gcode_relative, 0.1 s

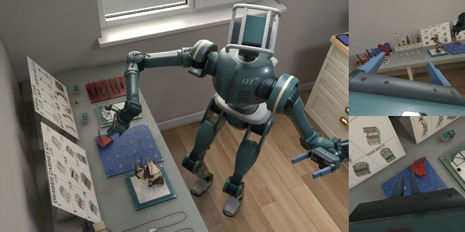R 558 -381 141, 33 -46 -82, -81 -58 1, 16. L 319 435 287, 86 -51 -7, -49 -77 -41, 110. Base. Camera 1294 454 1411, -58 -38 -73, -58 82 4

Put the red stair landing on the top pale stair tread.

T1 G91 G1 X-0.9 Y-4.2 Z-8.5 A0.1 B0.0 C-3.4 S15.9
